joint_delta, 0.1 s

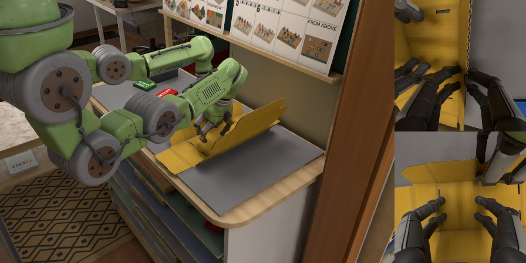R joints -15 14 61 19 54 -108 51, 583 25 59, -1 34 -94, 100 -2 -1, 55, tips 19 -36 147, 18 36 146, -18 36 146, -18 -36 146. L joints -4 31 39 23 48 -110 -49, 645 101 42, 1 -21 -98, -2 98 -21, 0, tips 18 8 146, 18 -4 145, -18 -4 145, -18 8 145. Torso joints 679. Base. Camera -8 -737 718, 48 68 -56, 81 -59 -2

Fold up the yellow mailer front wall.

R497430572514498469540501t500500500i500500500m500500500r500500500 L487440556521509481530500t500471481i500540469m500539469r500460470 B500500500
